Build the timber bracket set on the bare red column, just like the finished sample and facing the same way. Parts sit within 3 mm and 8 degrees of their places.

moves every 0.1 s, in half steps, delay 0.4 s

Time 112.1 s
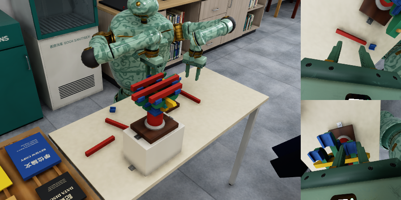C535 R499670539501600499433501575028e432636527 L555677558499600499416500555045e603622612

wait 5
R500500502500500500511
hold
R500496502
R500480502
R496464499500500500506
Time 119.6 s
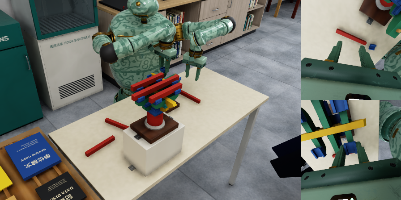C535 R517667555501600500433501574028e453632531 L555677558499600499416500555045e603622612

hold
R500500502
hold
hold
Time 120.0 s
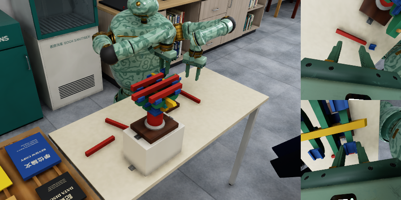C535 R517669555501600500433500574028e453634530 L555677558499600499416500555045e603622612

R498498500500500500511
hold
R500500502
R500500502
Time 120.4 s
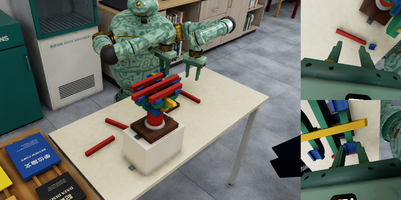C535 R517669555501600500433501574028e453634530 L555677558499600499416500555045e603622612

R500496502 L499500504
R500478502 L490502515
R498460500500502500495 L478506529
R486448488500506500500 L467514546
R470444471500512500500 L457522556
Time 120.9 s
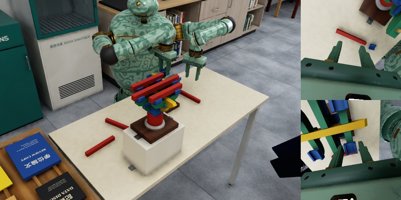C535 R517669555501600500433501574039e453634530 L555677558499600499416500555045e603622612

R453458451500522500500 L453532562
R440478439502530500500 L452540564
R435494432500534500500 L455550560
R435506432500536502500 L457558556
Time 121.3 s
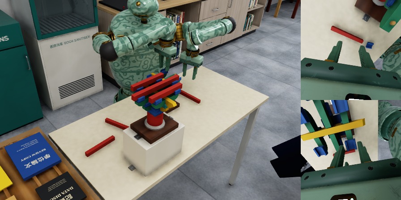C535 R516662554501600500435501576034e451628531 L550679564500600499416500555045e604623613

R435514434500536502500 L467562544
R435520434500534502500 L478562529
R437526434500534502500 L488552516
R438532436498536500500 L495538509
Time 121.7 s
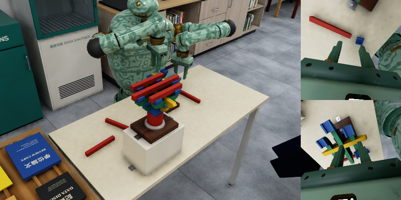C535 R503656541501600500452500588034e437626530 L540688577500600499416501555045e605627611

R440536439498536500500 L497520504
R442540441500534502500
R444546443500534502500
R447552446500534502500
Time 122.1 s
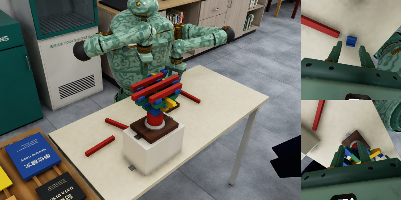C535 R487661525501600501481499598034e418631529 L535702584500600499416500555045e603636605

R449558448498536500500
R453562451498536500500
R458568457500534502500
R463574462500534502500
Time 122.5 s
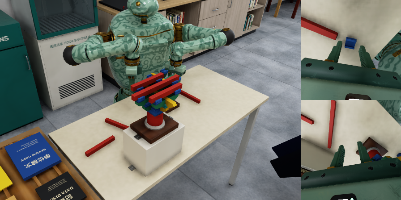C535 R476670513501600501504499600034e410636530 L535704585500600499416500555045e603637605

R474576472500530500500
R481572481498522500500
R489560490498514500500
R496542497500508500500
